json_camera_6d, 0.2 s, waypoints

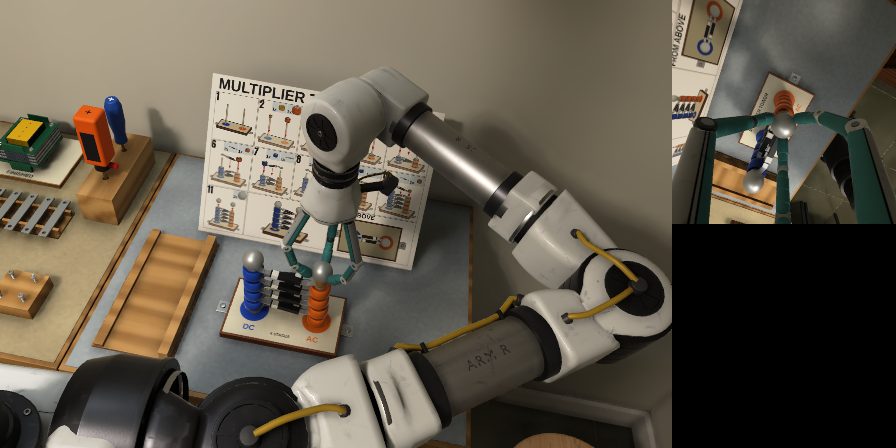R -20 71 899, -9 67 74, -24 71 -67, 28, tips 0 -20 199, 17 10 199, -19 9 199. Base. Camera 870, 9 -67 -74
{"arm": {"position": [-0.020, 0.071, 0.899], "rotation": [0.967, 0.237, -0.092, -0.236, 0.706, -0.668], "gripper": 0.028, "thumb": [0.000, -0.020, 0.199], "index": [0.017, 0.010, 0.199], "middle": [-0.019, 0.009, 0.199]}, "base": [0.000, 0.000, 0.000]}

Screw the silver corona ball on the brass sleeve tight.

{"arm": {"position": [-0.021, 0.072, 0.899], "rotation": [0.583, 0.634, -0.509, -0.808, 0.383, -0.449], "gripper": 0.014, "thumb": [0.000, -0.011, 0.196], "index": [0.006, 0.005, 0.195], "middle": [-0.008, 0.002, 0.195]}, "base": [0.000, 0.000, 0.000]}
